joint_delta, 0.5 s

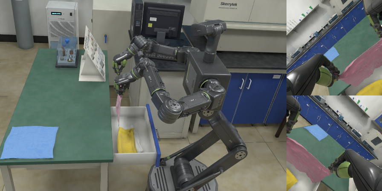R joints 82 38 -58 114 56 -97 57, 507 -125 1065, 9 2 -100, 99 11 10, 0, tips 14 43 125, 25 45 124, 7 50 127, -10 43 56, -22 42 51. L joints 94 36 -75 113 60 -88 67, 508 88 1063, 11 -2 -99, -99 12 -12, 0, tips 15 -36 124, 24 -47 125, 7 -45 125, -10 -43 56, -22 -42 51. Torso joints 382. Base. Camera 614 1409 1918, -15 -82 -55, -99 11 9

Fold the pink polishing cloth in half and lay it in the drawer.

R525416474506501442578501t504527487i494490495m497484491r500500500l500500500 L493594526560544491469500t501490497i498505498m499504498r500500500l500500500 T502 B500500500
